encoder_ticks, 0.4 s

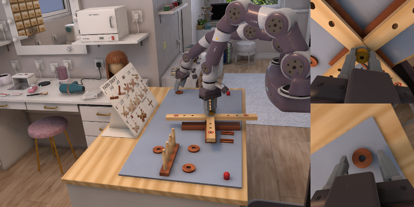R joints 24 74 14 41 2 30 -5, 639 -441 50, 35 -14 -93, -35 -94 1, 66. L joints -28 30 35 92 0 23 -19, 395 13 101, 0 0 -100, -74 -68 0, 29. Torso joints 782. Base. Camera 269 1273 703, 28 -88 -40, -96 -26 -8
2319,2892,2203,2509,2068,2386,1991,66,1733,2386,2450,3089,2044,2314,1828,29,782,0,0,2048

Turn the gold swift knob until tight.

2319,2893,2202,2508,2067,2388,1991,66,1733,2392,2451,3086,2045,2313,1635,19,782,0,0,2048
